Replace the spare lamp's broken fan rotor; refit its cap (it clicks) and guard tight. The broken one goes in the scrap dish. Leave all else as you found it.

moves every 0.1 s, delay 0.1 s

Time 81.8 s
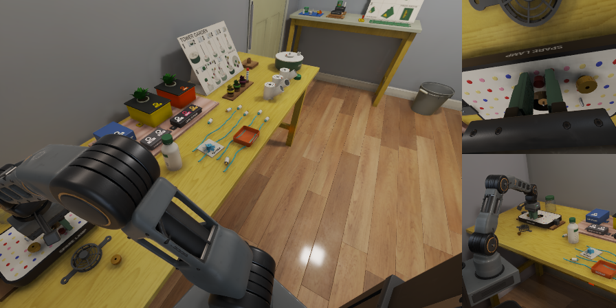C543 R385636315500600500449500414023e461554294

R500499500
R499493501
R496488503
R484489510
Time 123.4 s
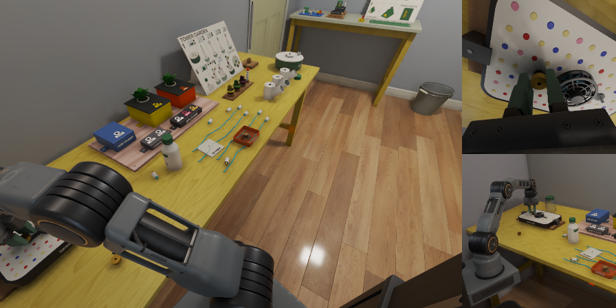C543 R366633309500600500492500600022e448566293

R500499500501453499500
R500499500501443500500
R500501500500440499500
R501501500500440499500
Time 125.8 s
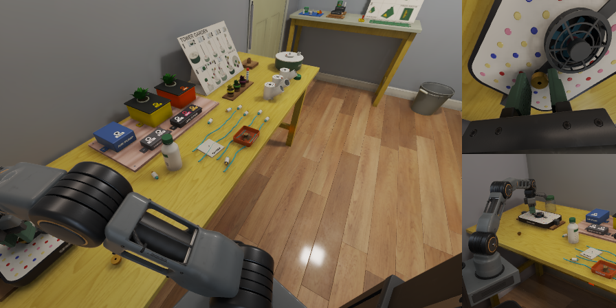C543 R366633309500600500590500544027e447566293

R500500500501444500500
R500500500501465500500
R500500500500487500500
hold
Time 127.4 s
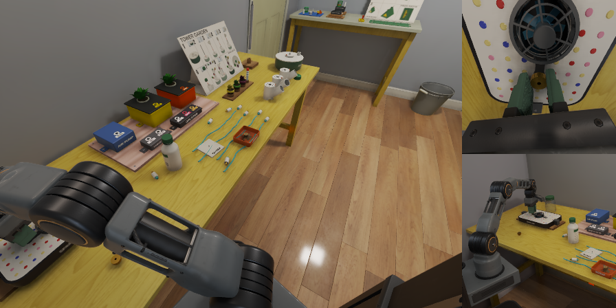C543 R366633309500600500592500462022e448566293

R500500500500560501500
R500500500500559500500
R500500500500560500500
R500500500500560501500
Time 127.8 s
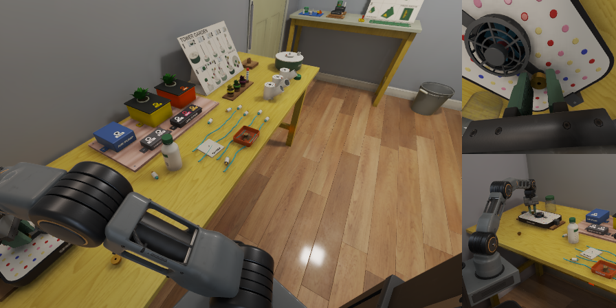C543 R366633309500600500528500404022e448566293

R499500500500560501500
R499500500500560501500
R499500500500560501500
R499501500500560501500
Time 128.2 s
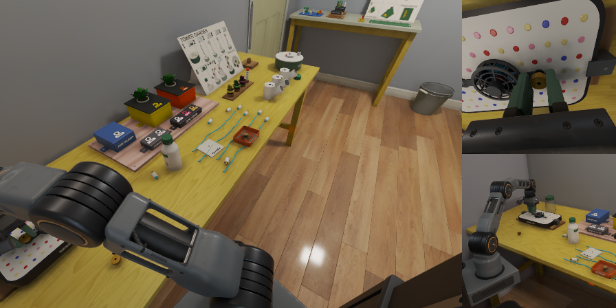C543 R366633309500600500442500418022e447566293

R499501500499560501500
R500501500499560501500
R500501500500560501500
R500501500500559501500
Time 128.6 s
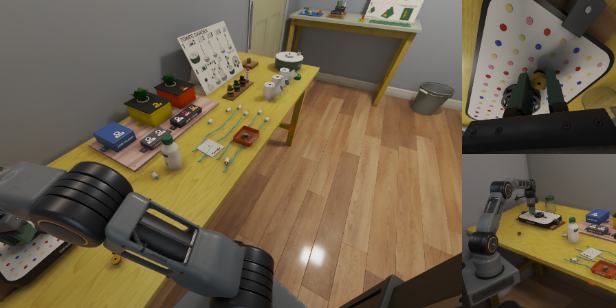C543 R366633309500600500400500495022e448566293

R500501500500560501500
R500501500499560501500
R500501500499560501500
R500501500500560500500
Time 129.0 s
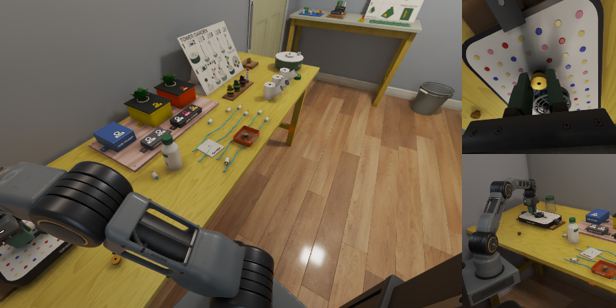C543 R366633309500600500433500574022e448566293

R500501500500556500500
R500501500500535500500
hold
R500501500500502500500
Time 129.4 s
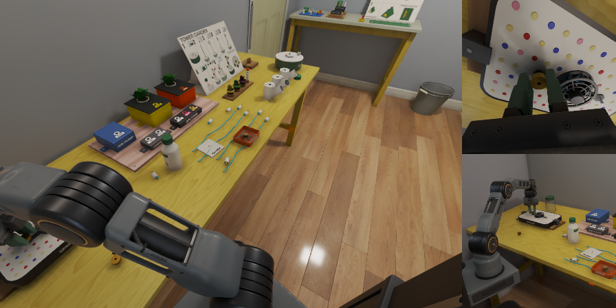C543 R366633309500600500492500600022e447566293

hold
hold
R500500500500499500510
R500499500500494500505
R500499500500474500500
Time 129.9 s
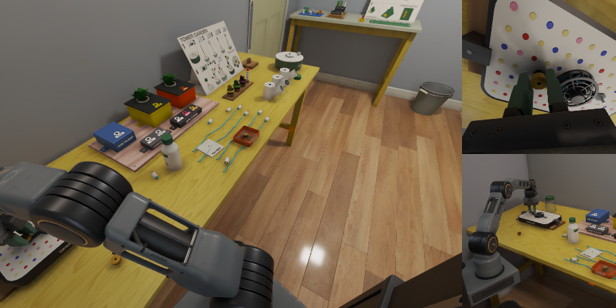C543 R366633309500600500493500600022e447566293

R500499500500452500500
R500499500500442500500
R500499500500441500500
R500500500501440499500
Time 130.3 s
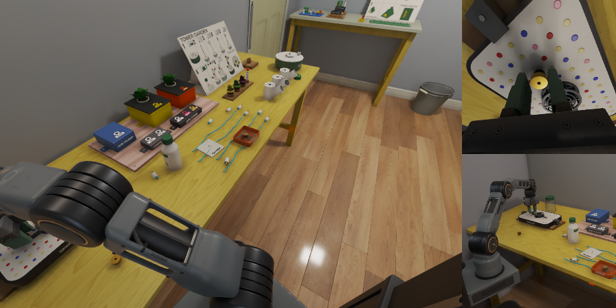C543 R366633309500600500438500578027e448566293

R500500500501440499500
R500500500500440500500
R500500501500441500500
R500500501500440499500
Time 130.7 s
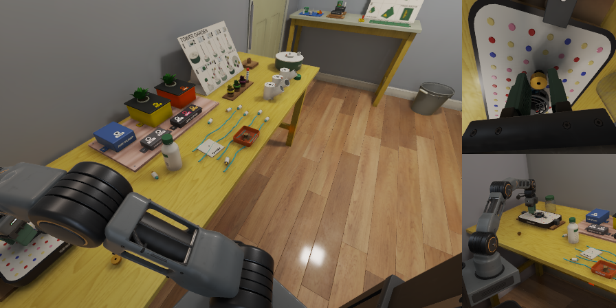C543 R366633309500600500400500500027e448566293

R500500500500440499500
R500500500500440500500
R500500500500440500500
R500500500500440499500
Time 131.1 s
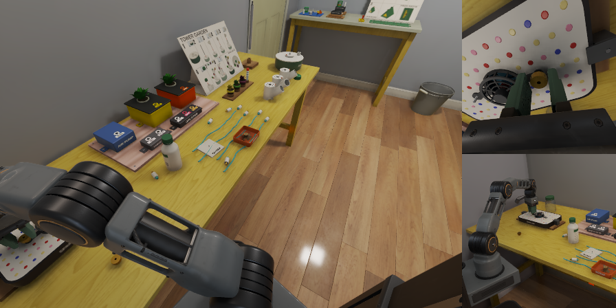C543 R366633309500600500438500422027e448566293

R500500500501441499500
R500500500501440500500
R500500500500440500500
R500500500500441500500
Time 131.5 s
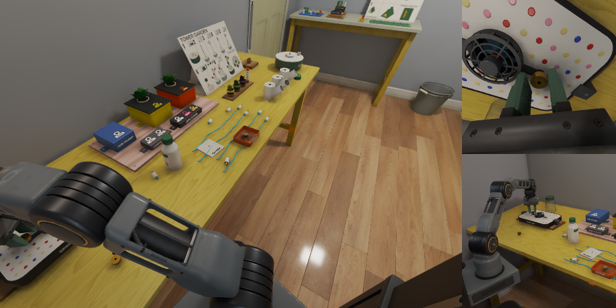C543 R366633309500600500523500403027e448566293

R500500500500441499500
R500499500500440499500
R500500500500440500500
R500500500500440500500
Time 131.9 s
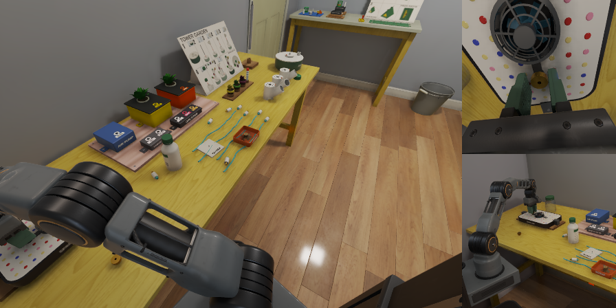C543 R366633309500600500590500457027e447567293

R500500500501441500500
R500500500501440500500
R500501500500440500500
R500501500500440499500
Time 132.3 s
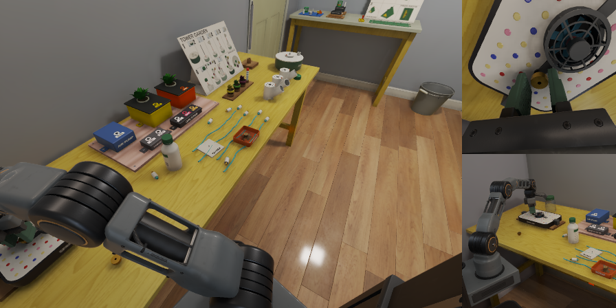C543 R366633309500600500590500543027e448566293

R500501500500444499500
R500500500500465500500
R500500500500488500500
R501500500500498500500
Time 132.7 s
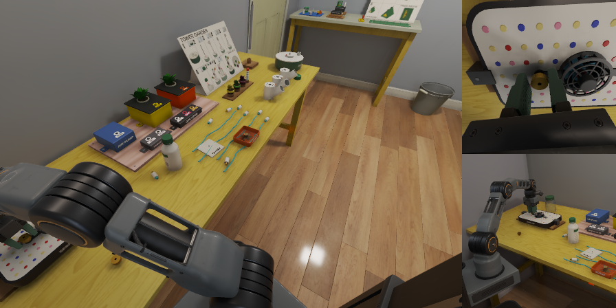C543 R366634309500600500536500593027e447567293

R500500500
hold
R500500500500501500492
hold
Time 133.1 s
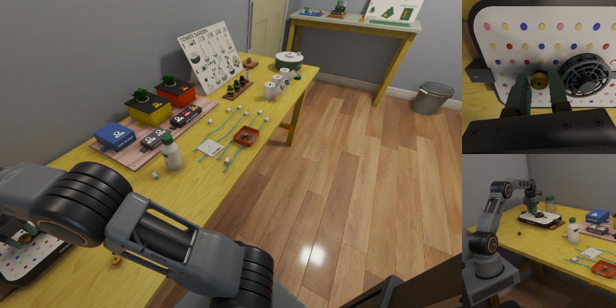C543 R366634309500600500535500594027e447567293

R500500500500505500500
R500500500500525500500
R500500500500547501500
R500500500500558501496
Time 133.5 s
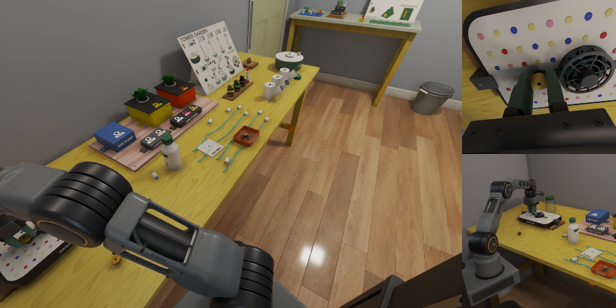C543 R366634309500600500558500581022e447567293

R500500500500560500500
R500500500499559500500
R500500500499560501500
R500500500500559501500
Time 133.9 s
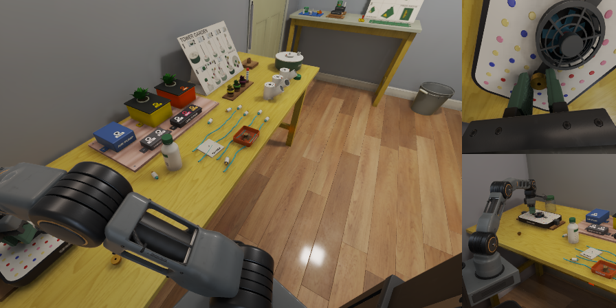C543 R366634309500600500600500506022e447566293

R500500500500560501500
R500500500500560501500
R499500500500560501500
R499500500500560500500
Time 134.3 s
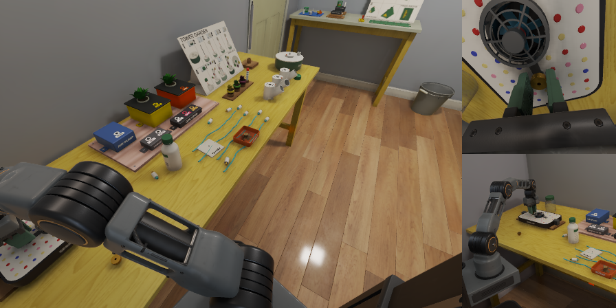C543 R366634309500600500567500426022e448566293

R499500500500560501500
R499500500500560501500
R499500500500560501500
R499500500500560501500
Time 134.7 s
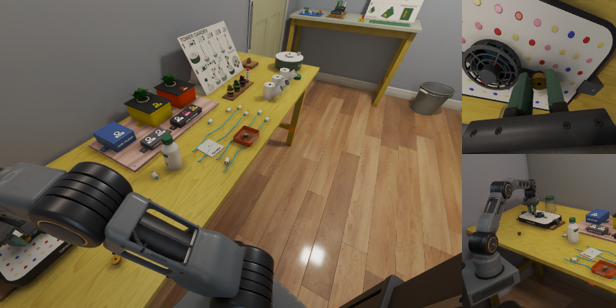C543 R366634309500600500484500401022e447566293

R499500500500560501500
R499500500500560501500
R499500500500560501500
R499500501500560501500
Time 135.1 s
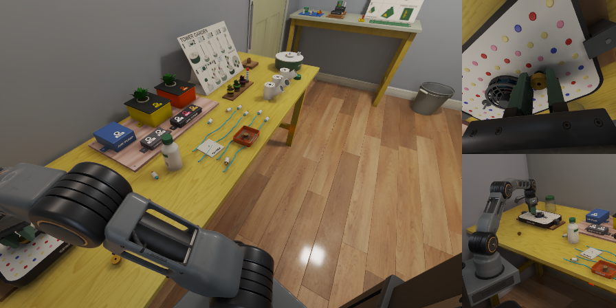C543 R366634309501600500413501451022e447567293

R500500501500560501500
R500500501500560502500
R500500500500490500500
hold
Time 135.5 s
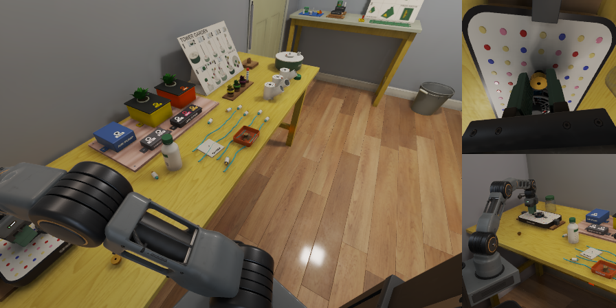C543 R366634309500600500404500527023e447566293

hold
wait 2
R500500500500500500490
R500500500500501500500
R500500500500506501500
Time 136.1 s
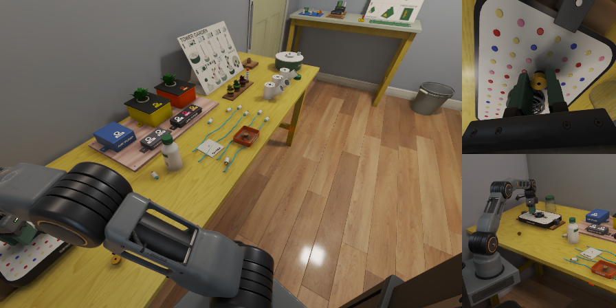C543 R366634309501600500400501496022e447567293

R500500500500511501500
R500500500500514500500
R500500500500515500500
R500500500500515500500
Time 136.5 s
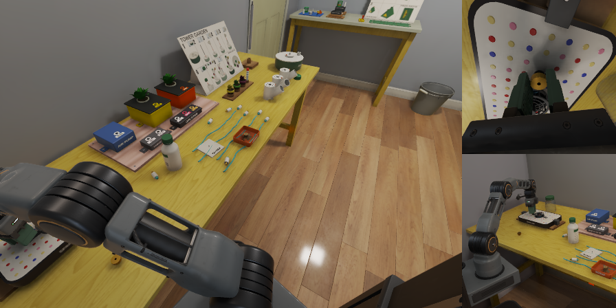C543 R366634309500600500401500512022e448566293

R500500500500513500500
R500500500500508500500
R500500500500504500500
hold
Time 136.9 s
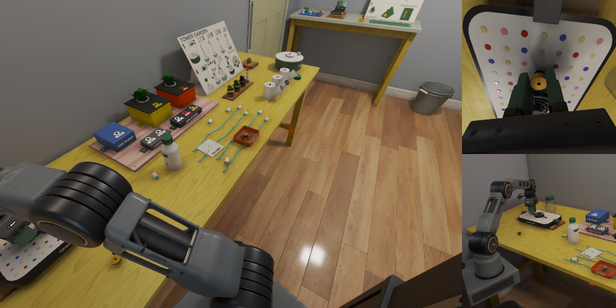C543 R366634309500600500403500526022e447566293

hold
R500500500500501500510
R500500500500501500509
hold
hold
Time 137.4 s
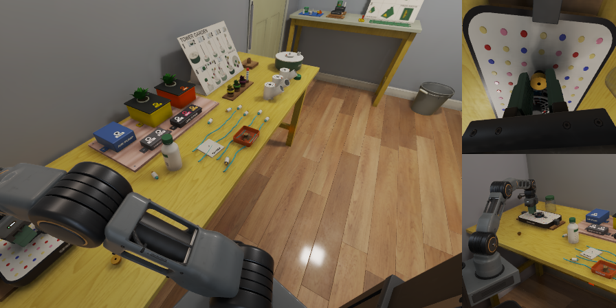C543 R366634309500600500404500526026e447566293

hold
hold
R501495500500497500500
R503488500500492500500
R513485498500479500500
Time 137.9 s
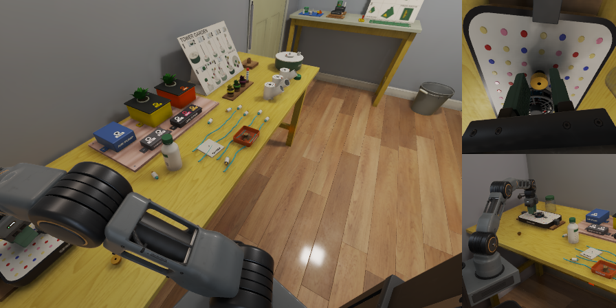C543 R366633309500600500403500525031e448566293

R530488495500462500500
R543492493500450500500
R547496493500446499500
R549499493500444499500
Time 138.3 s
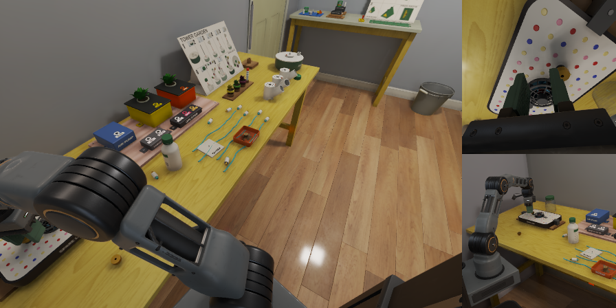C543 R378628307499600500403500475031e458556291

R550500492500443499500
R550500492500443499500
R549500492500443499500
R549500492500443499500
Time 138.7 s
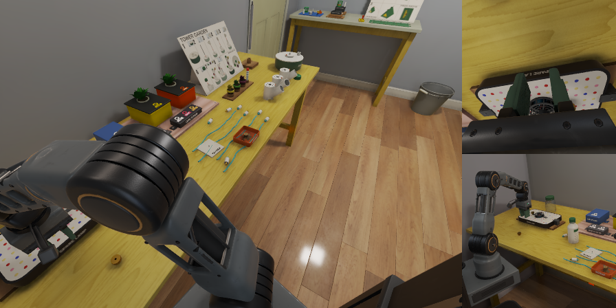C543 R399628304499600500455500411031e476545287

R549501492500443499500
R544509493500444499500
R534522495501446499500
R521528497501454499500
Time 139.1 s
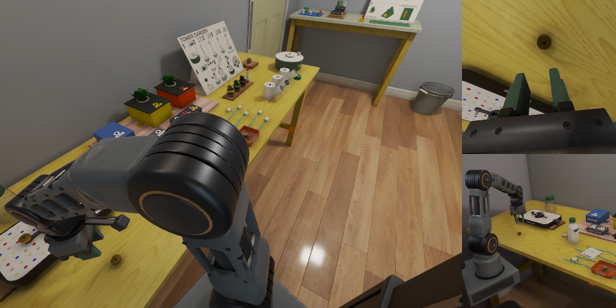C543 R419629301499600500537500407031e492540284

R509525498500467499500
R502516500500481499500
R500507500500492499500
R500501500500498500500
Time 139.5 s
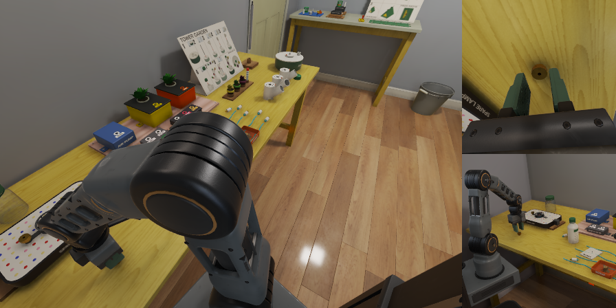C543 R425639300500600500578500438031e492540284

hold
hold
R501504500
R501509500
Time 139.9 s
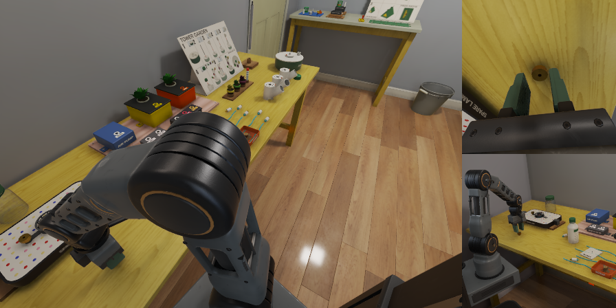C543 R425640300500600500579500439031e492540284

R501510500
R500508500
hold
hold
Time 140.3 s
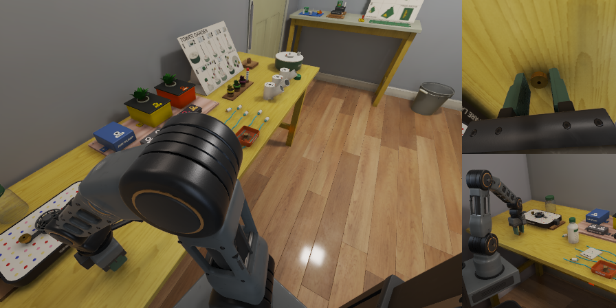C543 R425644300500600500579500439031e489540284

R500500500
hold
R500500500500500500487
hold
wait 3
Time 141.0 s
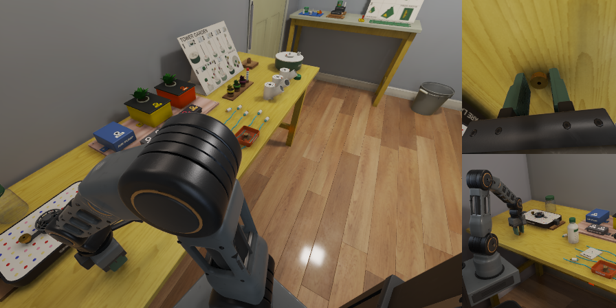C543 R425644300500600500579500439027e489540284

hold
R500499500
R500493500500497500500
R500484500500492500500
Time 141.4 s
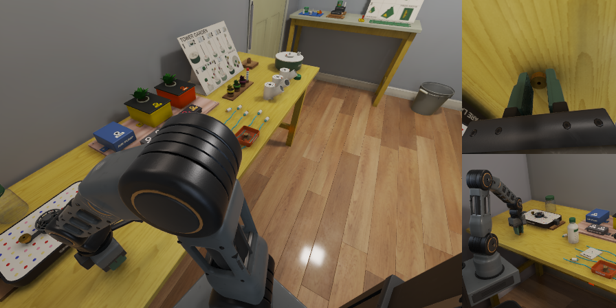C543 R425643300500600500580500439022e489540284

R498471502500483500500
R494463505500474500500
R483470514500469500500
R471481524500467499500
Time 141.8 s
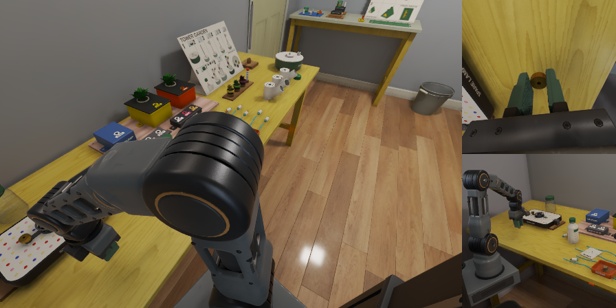C543 R423631302499600500594501466022e495539283

R463492531500465499500
R461498532501465500500
R461500532501465501500
R461500532500464500500
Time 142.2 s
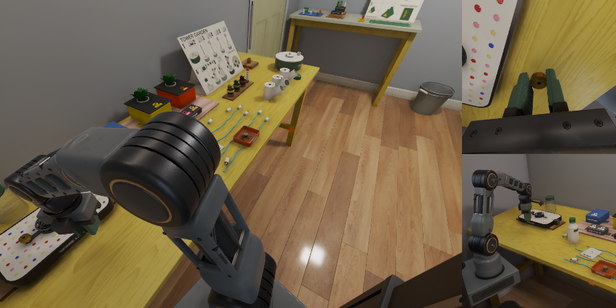C543 R407627314501600500599500517022e483542288

R461501532500465500500
R460501532501465500500
R464501530501467501500
R468502527500471501500
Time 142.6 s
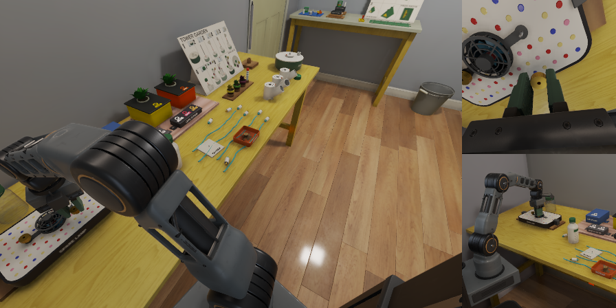C543 R390627328501600500576499565022e467551296

R477505519500479500500
R486507511500486500500
R494504505500493501500
R498501502
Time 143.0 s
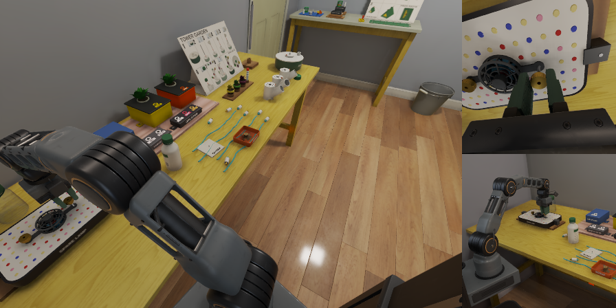C543 R382629335500600500555500584022e458559302

hold
hold
R500504499
R500507499
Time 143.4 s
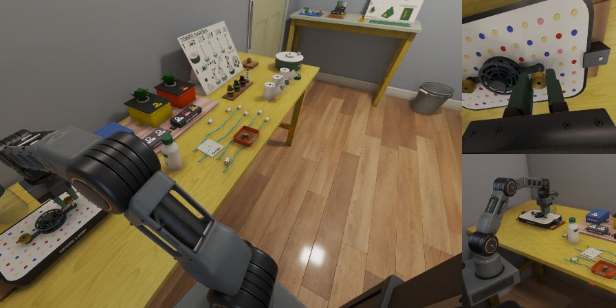C543 R382629335500600500555500584022e457560302

R500509500
R500508500501504500500
R500505500500525500500
R501502500500547500500
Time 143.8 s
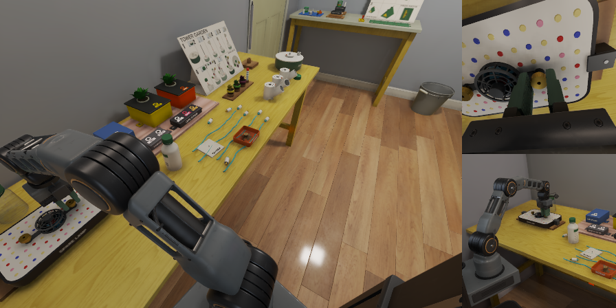C543 R382633335500600500560500580022e457560302

R500501499500557500500
R500501499500560500500
R500501499500560501500
R500501499500560501500
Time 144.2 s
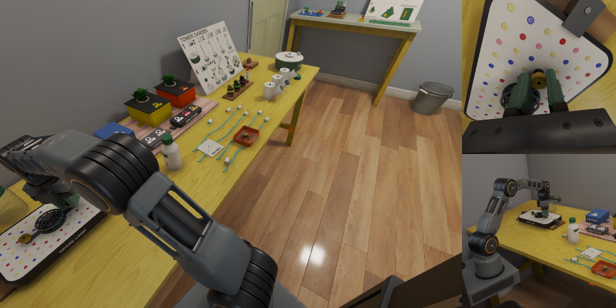C543 R382633335500600501600500507022e456561302

R500501499499560501500
R500501499499560501500
R500501500500559501500
R500501500500559501500
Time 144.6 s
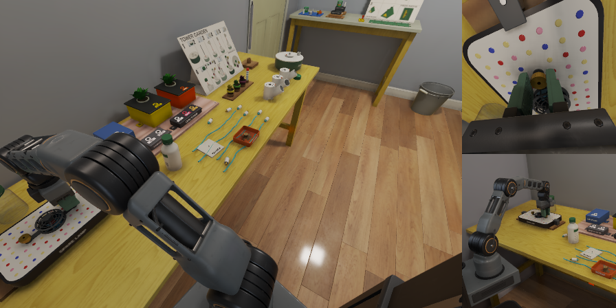C543 R382633335500600500568500426022e456561302

R500501500500560501500
R500501500500560501500
R500501500500560500500
R500501500500560500500
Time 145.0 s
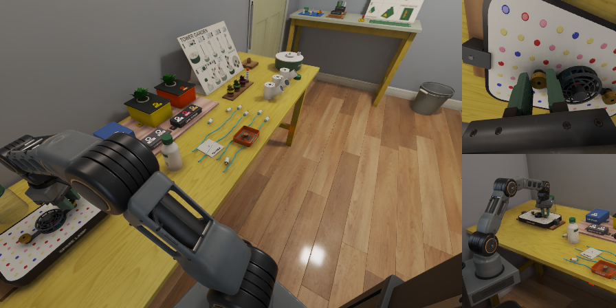C543 R382633335500600500485500401022e456560303

R500501500500560501500
R500501500500560501500
R500501500500560501500
R500500500500560501500
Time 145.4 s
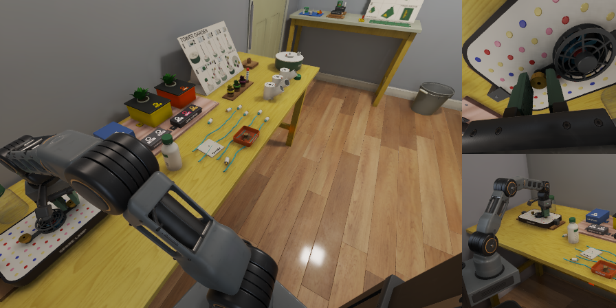C543 R382633335500600501413501451022e456561303

R500500500499560501500
R500499500499560501500
R500499500500560501500
R500499500500560501500
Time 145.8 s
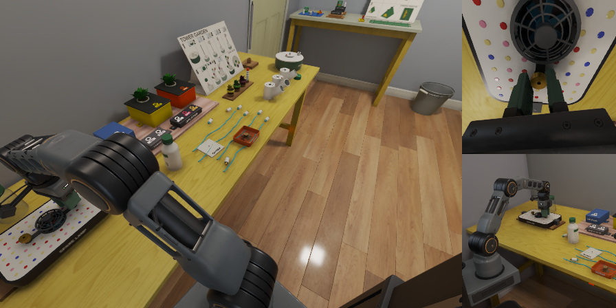C543 R382633335501600500407501537022e456561303

R500498500500560501500
R500498500501559501500
R500497500501560501500
R500497499500556501500
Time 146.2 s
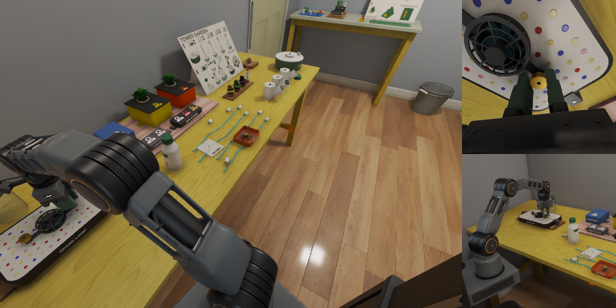C543 R382633335500600500472500596022e456561303

R500497500500535501500
hold
R500497500500502500500
hold
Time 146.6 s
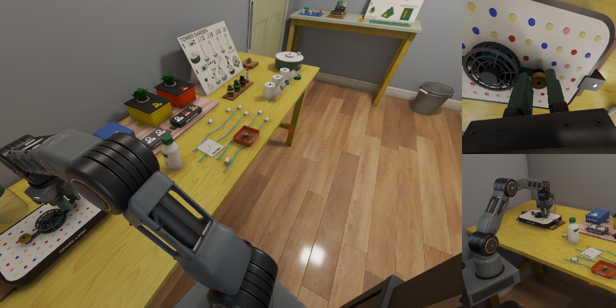C543 R382633335500600500514500599022e457560303

hold
R500498500500499500510
R500499500500495500505
R500500500500475500500
R500500500500453500500
R500501499500442499500
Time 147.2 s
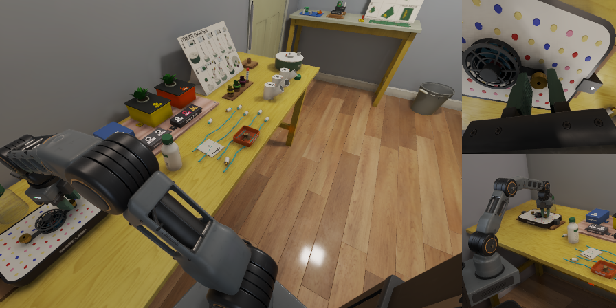C543 R382633335500600500498500600029e456561303

R500500500500440499500
R500500500500441500500
R501500500500440500500
R501500500500439499500
